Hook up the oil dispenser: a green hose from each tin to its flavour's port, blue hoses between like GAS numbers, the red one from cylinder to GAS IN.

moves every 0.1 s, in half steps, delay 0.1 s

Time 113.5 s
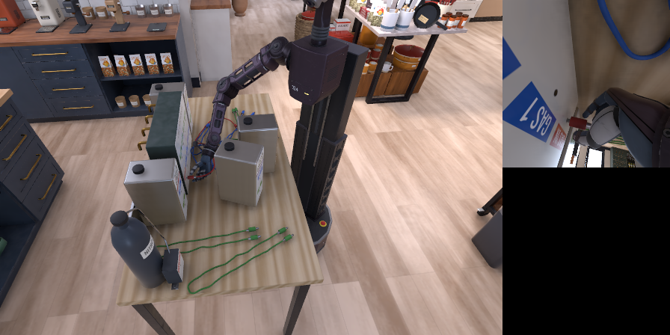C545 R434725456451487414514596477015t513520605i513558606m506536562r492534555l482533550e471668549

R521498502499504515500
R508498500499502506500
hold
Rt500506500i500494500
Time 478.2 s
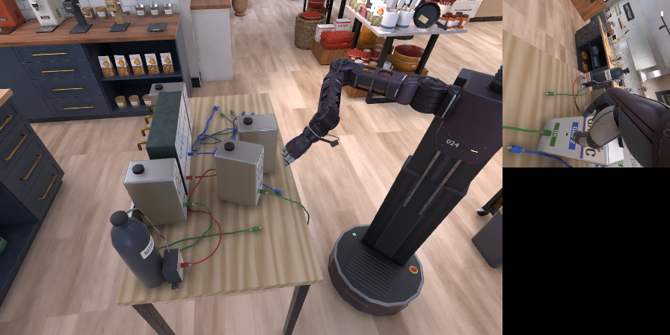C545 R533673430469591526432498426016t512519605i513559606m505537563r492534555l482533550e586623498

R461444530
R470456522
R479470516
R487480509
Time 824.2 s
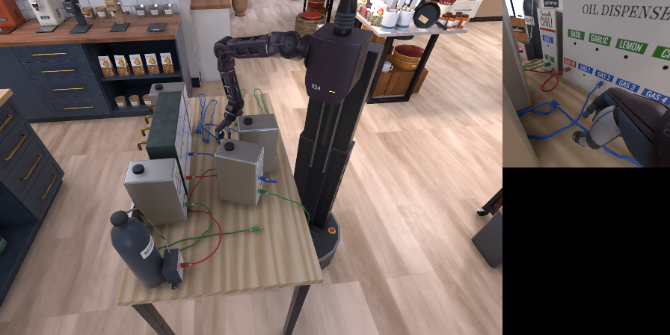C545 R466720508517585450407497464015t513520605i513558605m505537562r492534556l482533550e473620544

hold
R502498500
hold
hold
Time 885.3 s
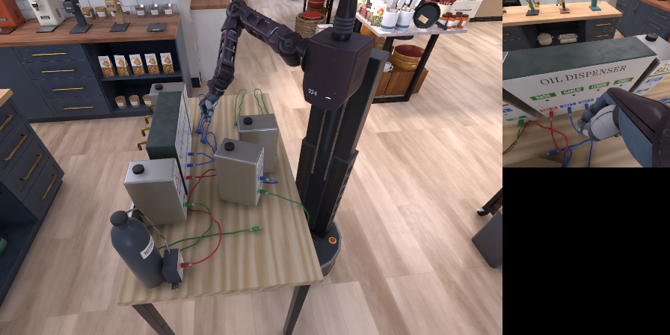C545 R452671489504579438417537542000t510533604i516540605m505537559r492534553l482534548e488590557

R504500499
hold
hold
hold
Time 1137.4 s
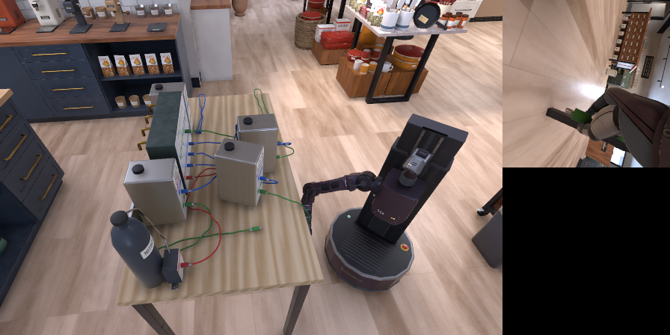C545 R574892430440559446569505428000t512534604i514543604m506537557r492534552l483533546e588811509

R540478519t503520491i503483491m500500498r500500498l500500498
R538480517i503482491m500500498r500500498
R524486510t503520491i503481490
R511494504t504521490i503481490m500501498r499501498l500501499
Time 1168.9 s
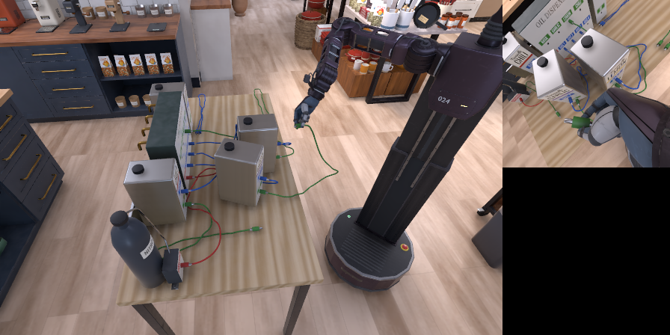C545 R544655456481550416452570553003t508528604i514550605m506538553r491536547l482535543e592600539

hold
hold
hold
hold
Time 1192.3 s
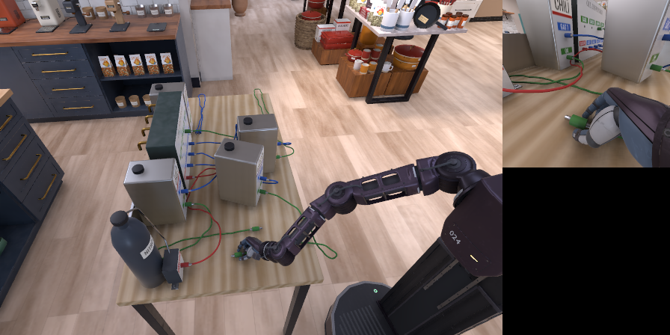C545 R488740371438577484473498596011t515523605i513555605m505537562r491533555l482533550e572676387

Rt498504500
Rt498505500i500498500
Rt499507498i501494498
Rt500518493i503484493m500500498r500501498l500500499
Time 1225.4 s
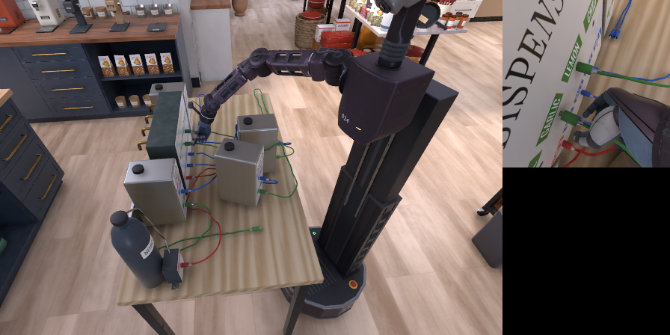C545 R434699484458555428493577563016t513520604i513559605m506537562r492534555l482533550e510619509

Ri500495500
Rt500504500i500495500
Rt500504500i501495500
Rt500504500i501495500
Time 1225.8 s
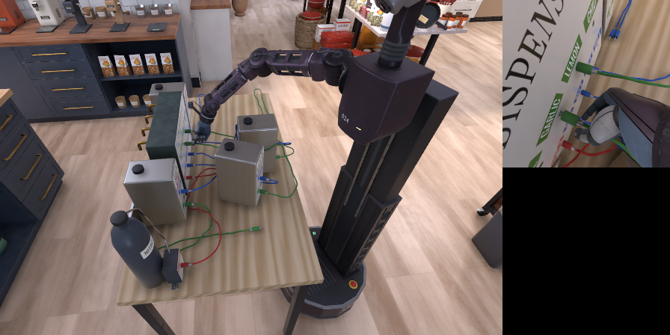C545 R434699484458555428493577563007t513525604i513553605m506537562r492534555l482533550e510619509

Rt500504500i501495500
Rt500504500i500495500
Rt500504500i500495500
Rt500505500i500499500
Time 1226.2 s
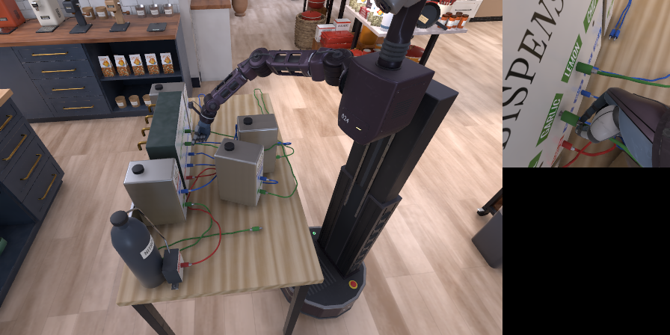C545 R434699484458555428493577563000t513529605i513548606m506537562r492534555l482533550e510619509

Rt500507498i501491497
Rt502520492i504479491m500500498r500500498l501500498
Rt503529485i506469483m500500497
Rt504531484i507468482r500500497
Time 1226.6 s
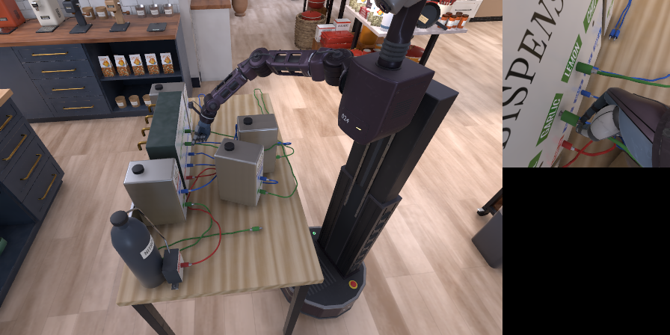C545 R434699484458555428493577563000t513531605i513547606m506537561r492534555l482533549e510619509

Rt504530484m500500497l500500498
R497496496m500500497r500500498l500500498
Rr500500498
R497498496t504531484m500500497r500500498l500500498
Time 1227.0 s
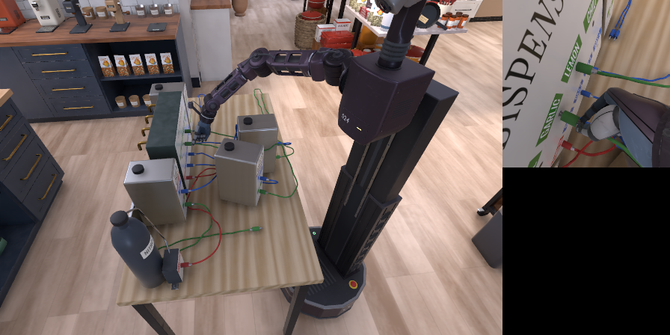C545 R434699484458555428493577564000t513532605i514546606m506537557r492534552l482533547e510619509

hold
Rm500500498r500500498l500500498
R497498496m500500498r500500498
hold
R493496497
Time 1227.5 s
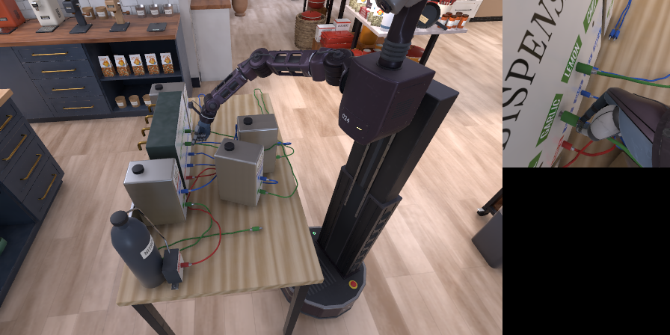C545 R434699484458555428493577563000t513532605i514546606m506537554r492534549l482533545e510619509

R492494500m500501499r499501499l500501499
R489494498
R487494494
R484496491
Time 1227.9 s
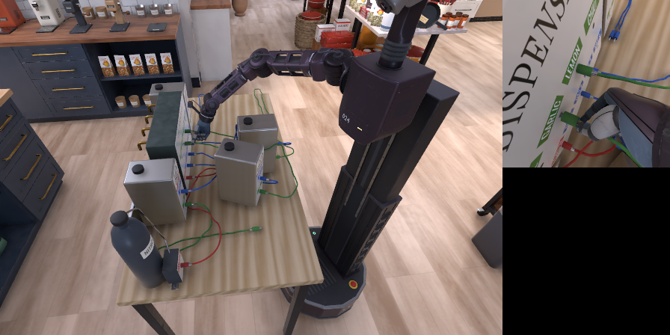C545 R434698484458556428493577564000t512532604i513546606m506538553r492534548l482534544e510619508

R482496489i507468481r500501499l500501499
R480496490
R480494490
R479494488
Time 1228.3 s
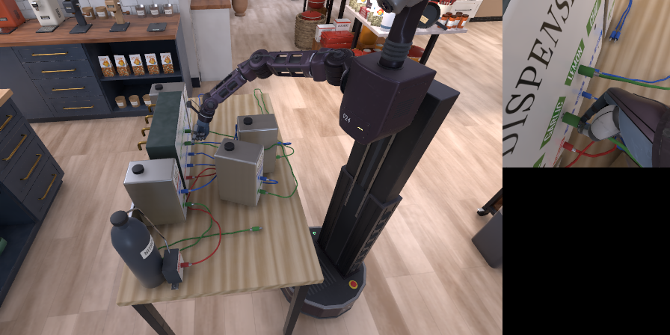C545 R433698484458556428494577564000t510532604i513547606m506538553r491535547l482535543e509620507

R479492486
hold
hold
hold
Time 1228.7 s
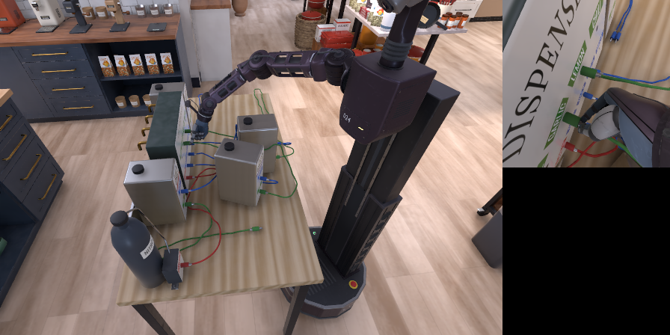C545 R432698484458556429494577564000t510533604i513547606m506538553r492535547l482535543e509620506

hold
R494494491
R503496493
R509498496
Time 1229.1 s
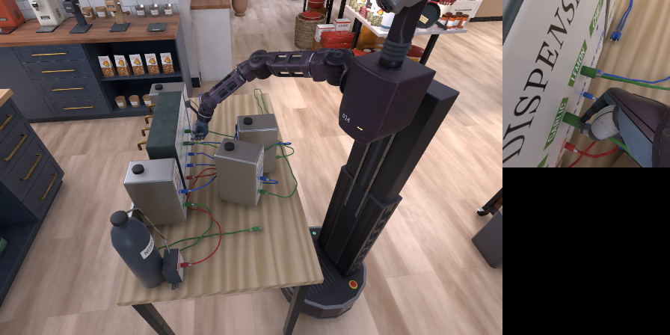C545 R432698484458556428494577564000t510533604i513547606m506538553r492535547l482535543e509620506

R516498499
R512498498
R504498497
R500496498
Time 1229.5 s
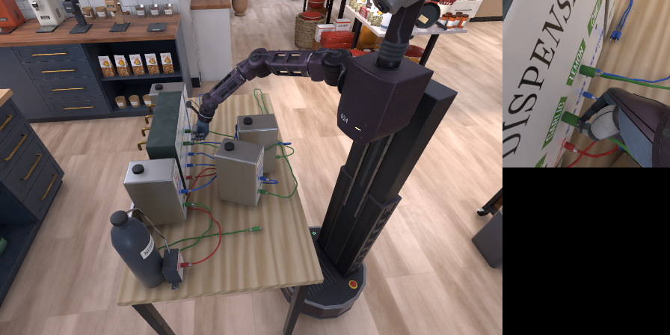C545 R432698484458555428493577563000t511532604i514547606m506538553r492535547l482535543e510619509

R497496496r500501500
Rt504521490i504477488m500500502r500500501l500500501
R502498498t502503498i501496497m500499503r500499505l501498504
Rt502489500i499510499m499499508l501497505
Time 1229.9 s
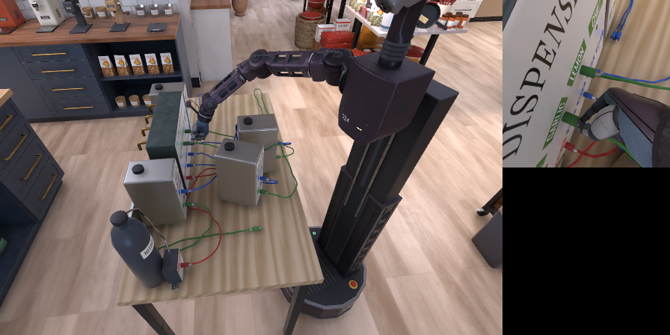C545 R432698484458555428493577563000t511532604i514547606m506538554r492535548l482535543e510619507

R504498499t502487500i499512499r500499507l501498505
R506496499t502486500i499513499m500500503
R508496498t500493500i499507500m500500502r500499502l500500502
R508496500t500499500i500501500r500500501
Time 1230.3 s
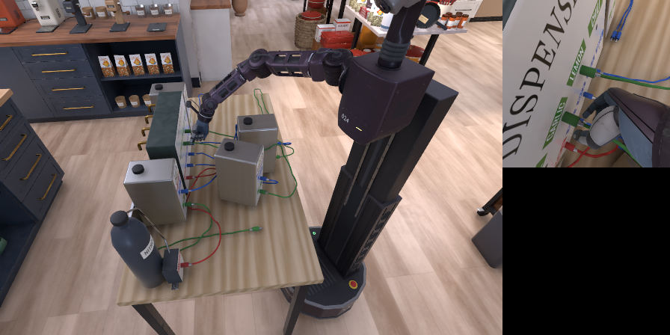C545 R432698484458555428493577563016t513520604i513559605m505537560r492534555l482533549e510619508

R509494504l500500501
R510490510m500500502l500500501
R513484516m500500501
R518476519
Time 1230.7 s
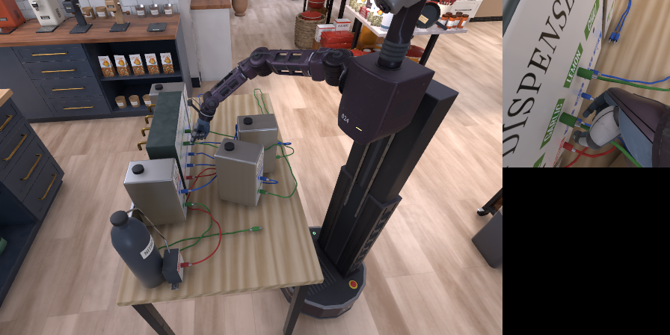C545 R434697486458555428493577563015t513520604i513559605m505537562r492534555l482533550e511618510

R520468519
R524456518
R528444517
R533434512
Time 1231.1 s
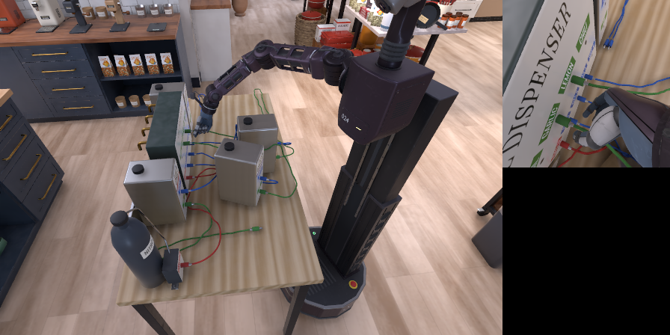C545 R437690490457555428493577564015t513520604i513559605m505537562r492534555l482533550e515614516

R536426507
R537420503
R535420501
R532424498
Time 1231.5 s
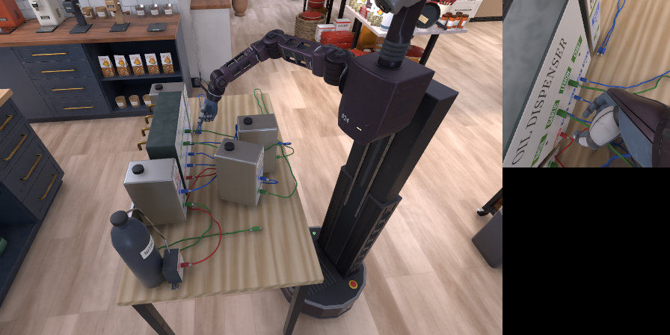C545 R444675492457555429493577564015t513520604i513559605m505537562r492534555l482533550e524607525

R528432497
R524444495
R520454496
R514468497
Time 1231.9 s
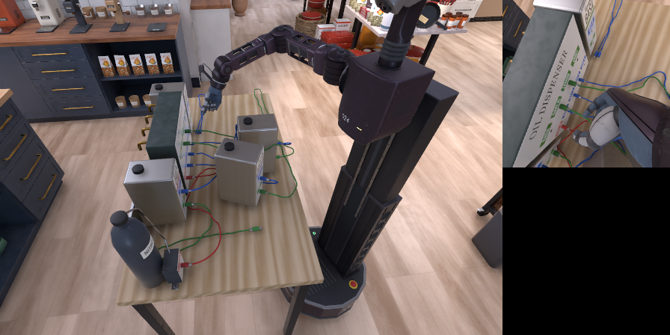C545 R450662492457555428493577564015t513520604i513559605m505537562r492534555l482533550e532604531

R510478498
R506488497
hold
hold
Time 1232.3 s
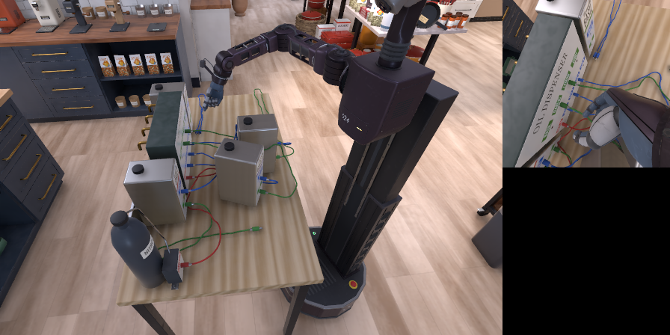C545 R451658492458555428493577563015t513520604i513559605m505537562r492534555l482533550e534604532

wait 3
R502500498
hold
hold
B499499500
B498495500
R502500498 B496489500
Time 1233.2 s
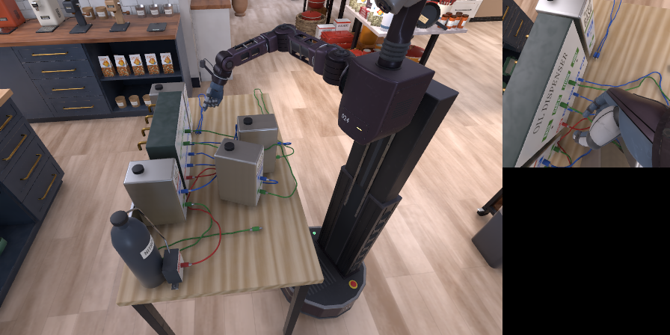C545 R451658492458555428493577563015t513520604i513559605m505537562r492534555l482533550e534604532

B493484500
B490478501
B488473501
B486467501
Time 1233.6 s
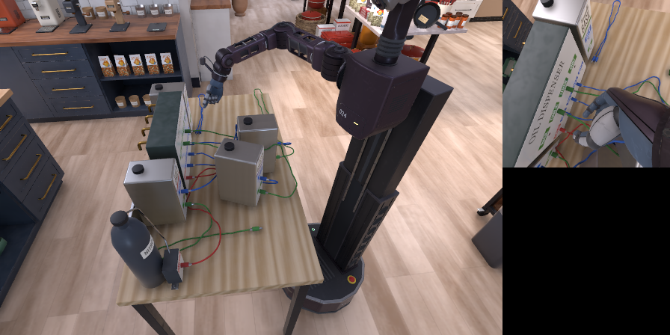C545 R450658500458555428493577563015t513520604i513559605m505537562r492534555l482533550e533604539

B484463500
B482459501
B480455501
R502498500 B479452501
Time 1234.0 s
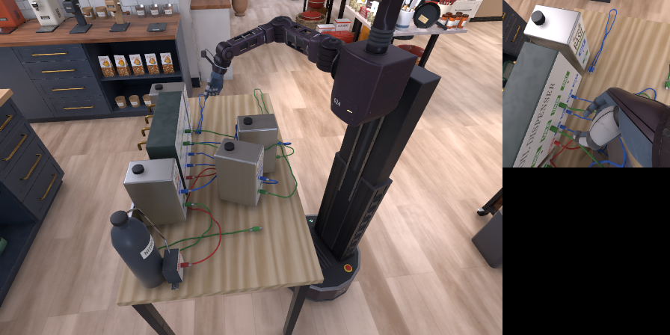C545 R449658518458555428493577563015t513520604i513559605m505537562r492534555l482533550e532604556

B478448501
B477446501
B475444501
B475443501
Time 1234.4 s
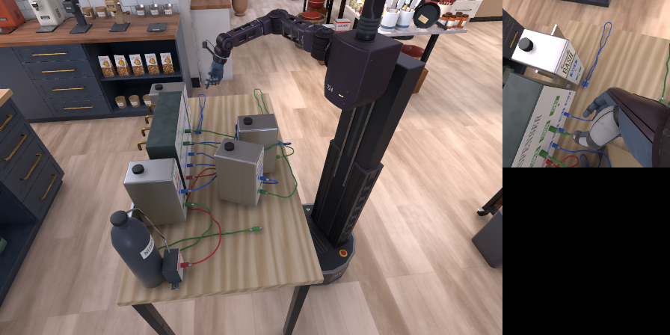C545 R447658542458555428493577563015t513520604i513559605m505537562r492534555l482533550e530604579

B475442501
B475442501
B474442501
B475443502
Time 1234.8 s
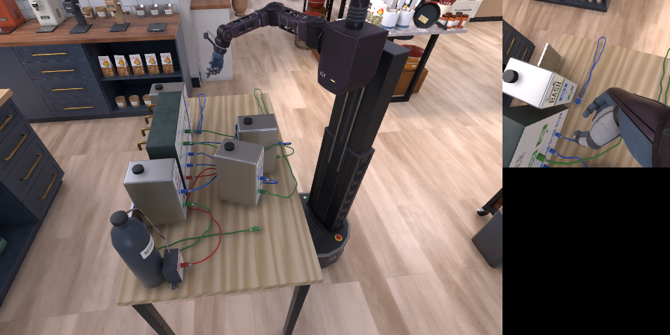C545 R446658568458555428492577563015t513520604i513559605m505537562r492534555l482533550e529604606

B476444502
B477447501
B478449501
B479452501
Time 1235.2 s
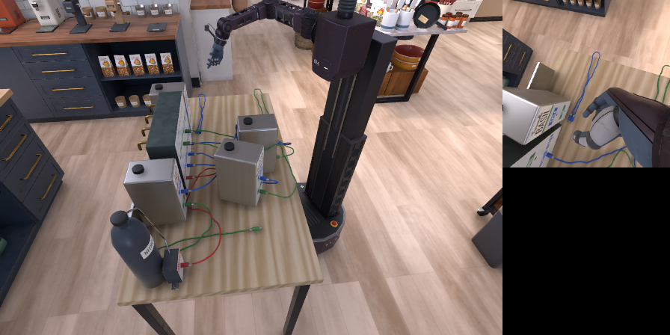C545 R444658594459555428492577563015t513520604i513559605m505537562r492534555l482533550e526604631

B481456501
B482461500
B484464501
B487469501
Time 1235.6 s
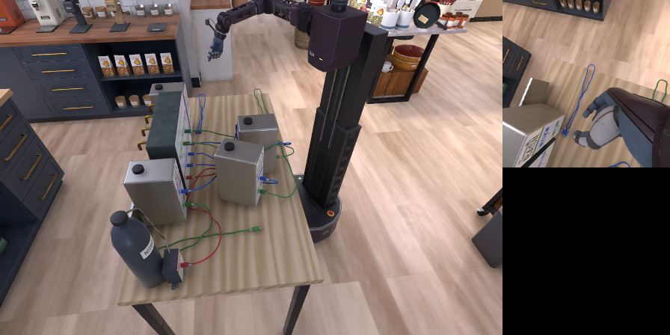C545 R442658613459555427492577563015t513520604i513559605m505537562r492534555l482533550e525604652

B489474500
B491480500
B493485501
B496491500
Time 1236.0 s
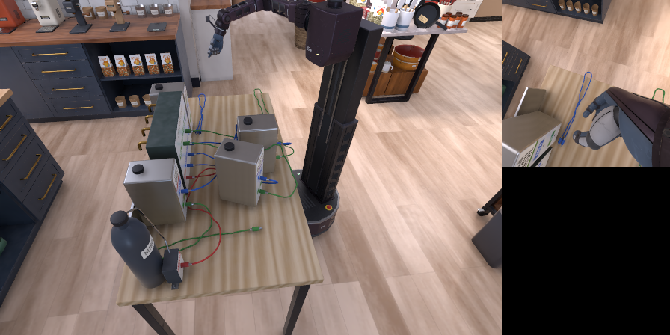C545 R442658625459555427492577563015t513520604i513559605m505537562r492534555l482533550e524604665

hold
hold
hold
R500504498
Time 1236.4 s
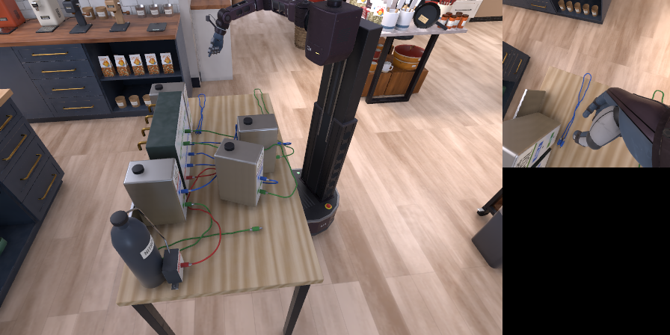C545 R442658626459555427492577563015t513520604i513559605m505537562r492534555l482533550e524604667

R500518500e500518500
R502534502e500536500
R502548500e500548500
R502552498e500546500
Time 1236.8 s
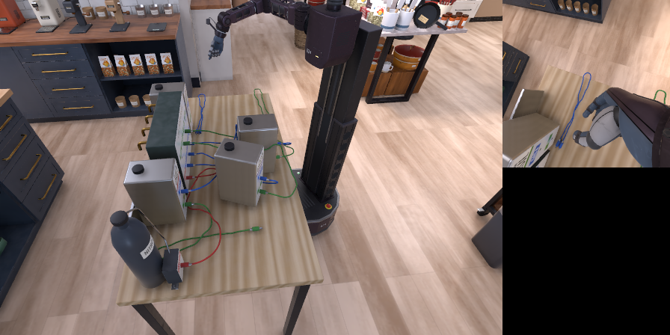C545 R442663626459555427492577563015t513520604i513559605m505537562r492534555l482533550e524607667

R501552496e498546498
R501540496e500544500
R502524498e502536502
hold
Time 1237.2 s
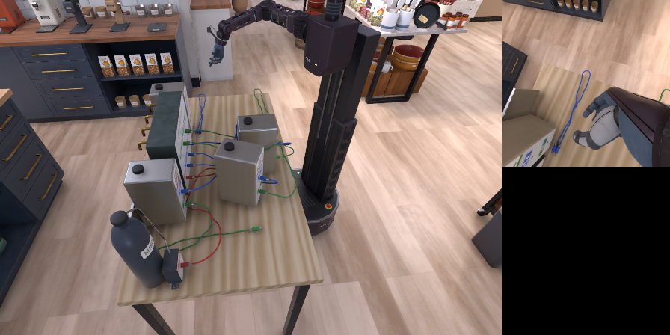C545 R441673626459555427492577563015t513520604i513559605m505537562r492534555l482533550e523617667

hold
hold
hold
hold
hold
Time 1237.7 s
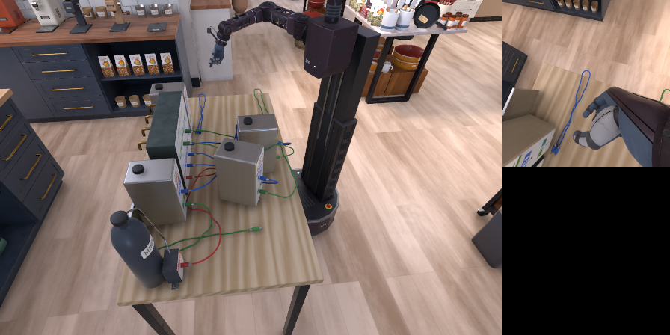C545 R442673626459555427492577563015t513520604i513559605m505537562r492534555l482533550e524619667

hold
R502504498504498501500
R501510496509496502500
R501518496513492504500
R501522496517490503500
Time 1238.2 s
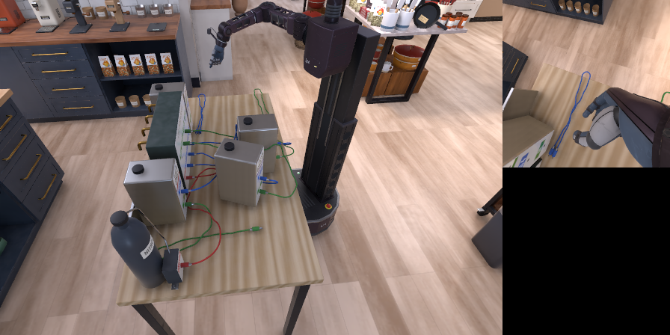C545 R441675626460557429490575566015t513520604i513559605m505537562r492534555l482533550e523619667

R503528493519488504500
R504534491523484506500
R506540489526480507500
R507544484526478509500
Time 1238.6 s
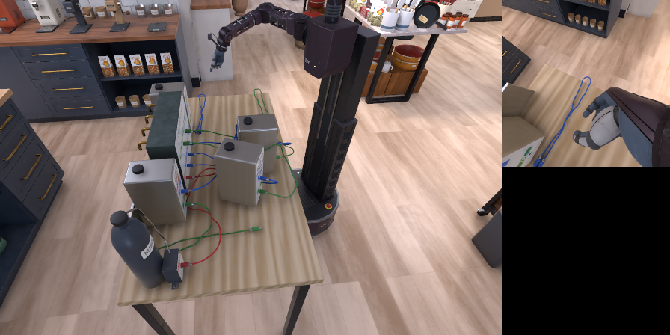C545 R442681625464566434480564575015t513520604i513559605m505537562r492534555l482533550e521619666

R510550480529474511500
R514554477529470511500e484516489
R517558472527468511500
R524562467525466512500
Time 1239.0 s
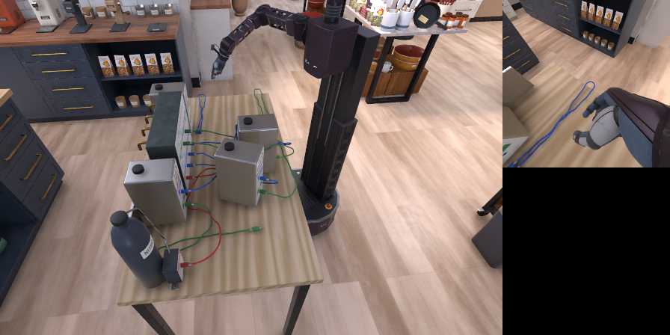C545 R444692621472576442461546580015t513520604i513559605m505537562r492534555l482533550e518621663

R531562461523462512500
R540566456521458512500
R548568452517458513500e494530489
R558568450513458514500e521568502
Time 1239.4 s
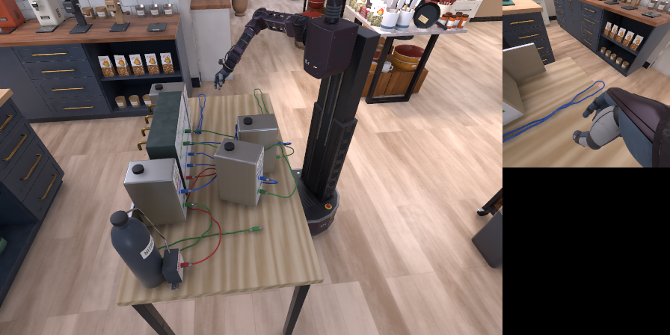C545 R451706614480583447437530571015t513520604i513559605m505537562r492534555l482533550e515625661

R568566452510458512500e532572508
R584570451509452513500e536568509
R602572450507450515500e541562511
R603558454502456512500e538550509
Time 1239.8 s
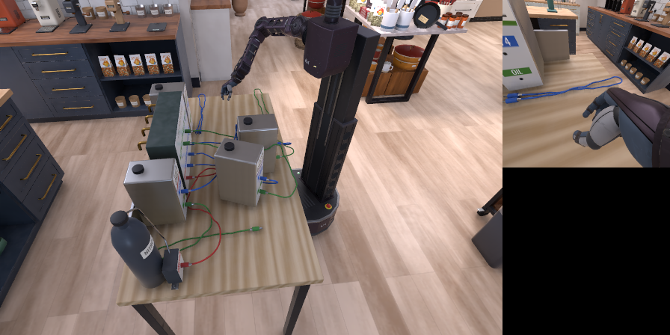C545 R465719604489585448416520551015t513520604i513559605m505537562r492534555l482533550e518636661

R596544459498462511500e539540511
R597536465498464511500e543534512
R600530471496466511500e548528515
R599520475496468509500e552524517
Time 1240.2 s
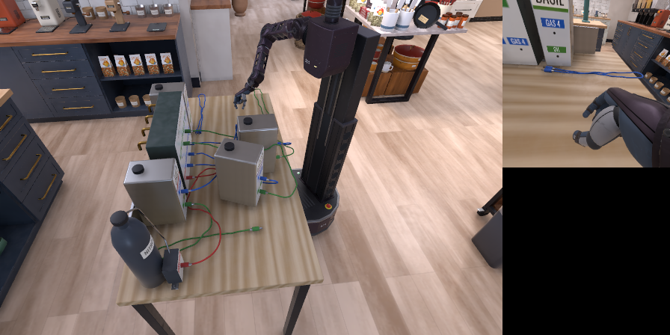C545 R485727596496584446404513527015t513520604i513559605m505537562r492534555l482533550e526645663

R596514482496472509500e554518518
R589506487496474509500e550510517
R586502492496476509500e552506517
R578498495498478509500e550502517
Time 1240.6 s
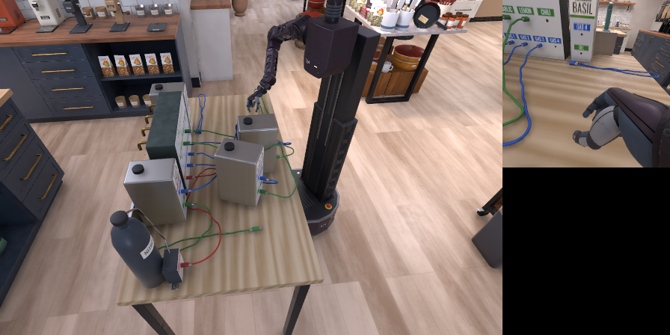C545 R504730593502582443400507507015t513520604i513559605m505537562r492534555l482533550e536649666

R573496496497482507500e548498515
R565494500499484506500e543496514
R557492501499486506500e541492512
R547492501499488506500e533490512
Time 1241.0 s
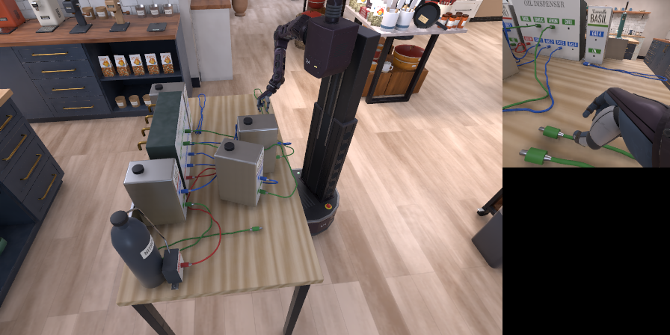C545 R518728593505582443400502494015t513520604i513559605m505537562r492534555l482533550e546649669

R541492500499488504500e528490509
R533492500501490504500e524492508
R523494502501494504500
R515496501500496502500
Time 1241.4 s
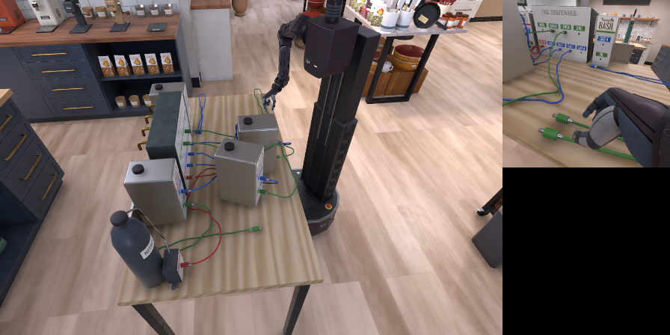C545 R526727594506582443401498487015t513520604i513559605m505537562r492534555l482533550e552647671

R508498498
hold
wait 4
R498500498
hold
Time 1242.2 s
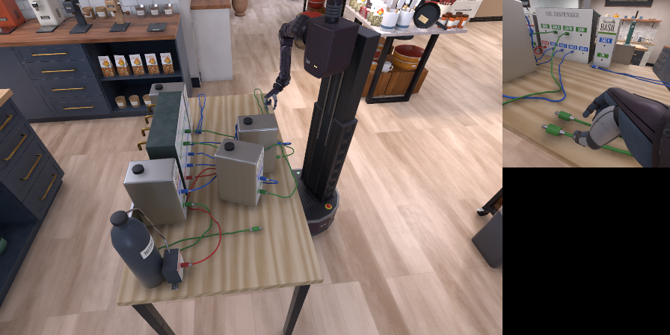C545 R528726594507582443401498485015t513520604i513559605m505537562r492534555l482533550e553647671

hold
hold
R500512498
R500526498
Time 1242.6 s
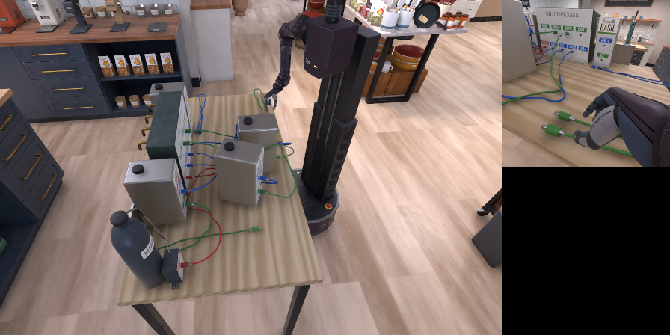C545 R527727594507582443401498485015t513520604i513559605m505537562r492534555l482533550e553647671

R500542498
R500550498
R500548498
R500538498
